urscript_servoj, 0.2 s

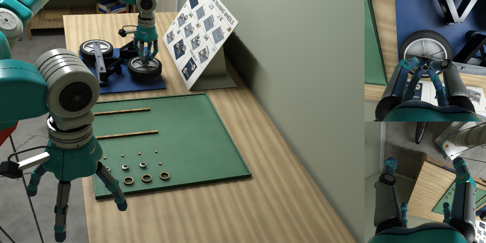R joints 134 57 -115 89 -46 83 130, 460 -210 1175, -1 0 -100, -7 100 0, 126, tips 0 -73 123, 72 0 123, 0 72 123, -72 0 123. L joints 54 106 -75 84 -71 71 161, 341 664 945, 0 1 -100, -99 14 0, 13, tips 0 13 123, 13 0 122, 0 -14 123, -14 0 123. Torso joints 442. Base. Camera 666 -617 1677, -10 79 -61, 98 19 9
servoj([2.3462, 0.9968, -2.0137, 1.5600, -0.8010, 1.4561, 2.2645]) # right
rq_move(0) # right
set_thumb([0.000, -0.073, 0.123]) # right
set_index([0.072, 0.000, 0.123]) # right
set_middle([0.000, 0.072, 0.123]) # right
set_ring([-0.072, 0.000, 0.123]) # right
servoj([0.9478, 1.8509, -1.3043, 1.4664, -1.2330, 1.2312, 2.8123]) # left
rq_move(229) # left
set_thumb([0.000, 0.013, 0.123]) # left
set_index([0.013, 0.000, 0.122]) # left
set_middle([0.000, -0.014, 0.123]) # left
set_ring([-0.014, 0.000, 0.123]) # left
set_torso([0.442])
set_base([0.000, 0.000, 0.0000])

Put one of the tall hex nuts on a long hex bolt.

servoj([0.9448, 1.8494, -1.3057, 1.4676, -1.2335, 1.2264, 2.8129]) # left
rq_move(255) # left
set_thumb([0.000, 0.003, 0.118]) # left
set_index([-0.001, 0.000, 0.115]) # left
set_middle([0.000, 0.001, 0.115]) # left
set_ring([0.001, 0.000, 0.115]) # left
set_base([0.000, 0.000, -0.0003])
